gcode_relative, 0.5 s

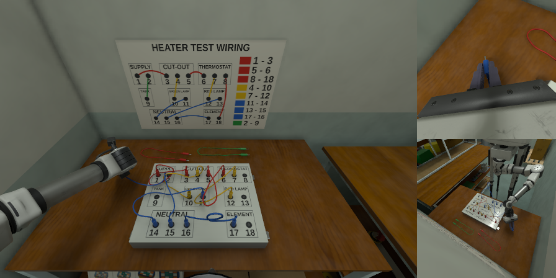R 710 364 90, 47 51 -72, 73 -68 0, 12. Base. Head 0 39. Camera 255 0 615, 78 0 -63, 0 -100 0

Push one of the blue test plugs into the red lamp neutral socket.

G91 G1 X-5.3 Y-36.2 Z120.2 A-11.3 B10.8 C-18.4 S0.0
